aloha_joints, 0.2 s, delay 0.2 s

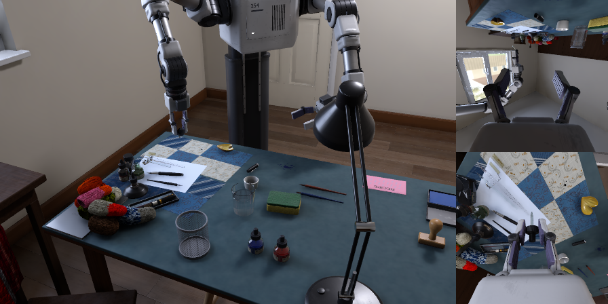R joints 130 41 96 -47 -41 0, 495 -501 140, -8 -1 -100, -12 99 0, 24. L joints 97 -15 65 94 -73 -147, 617 -103 145, -3 -97 -25, 100 -3 0, 80. Torso joints 679. Camera 1701 -728 734, -82 27 -50, 34 94 -4
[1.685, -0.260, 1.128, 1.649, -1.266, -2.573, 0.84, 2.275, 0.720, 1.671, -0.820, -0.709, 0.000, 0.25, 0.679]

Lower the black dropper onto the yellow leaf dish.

[1.686, -0.261, 1.130, 1.649, -1.266, -2.574, 0.84, 2.145, 0.435, 1.636, -0.594, -0.829, -0.175, 0.00, 0.679]
